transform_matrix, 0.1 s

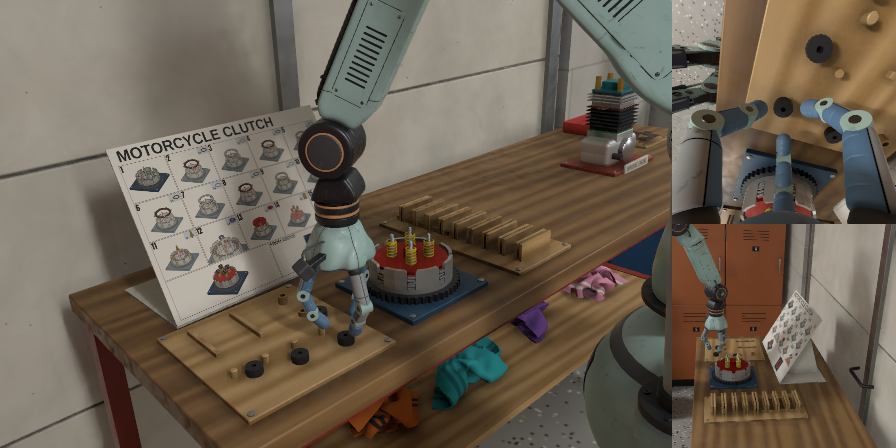R 374 203 888, 0 0 -100, 98 -19 0, 41, tips 0 -28 146, 25 14 147, -25 14 146. Base. Camera -214 694 1334, 72 -59 -37, -65 -75 -6
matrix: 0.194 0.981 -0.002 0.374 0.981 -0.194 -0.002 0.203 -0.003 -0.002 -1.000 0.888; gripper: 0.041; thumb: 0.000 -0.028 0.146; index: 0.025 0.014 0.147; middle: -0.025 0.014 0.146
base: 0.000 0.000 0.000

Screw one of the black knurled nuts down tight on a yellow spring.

matrix: 0.195 0.981 -0.003 0.373 0.981 -0.195 -0.003 0.202 -0.003 -0.002 -1.000 0.871; gripper: 0.021; thumb: 0.000 -0.017 0.146; index: 0.014 0.008 0.147; middle: -0.015 0.008 0.146
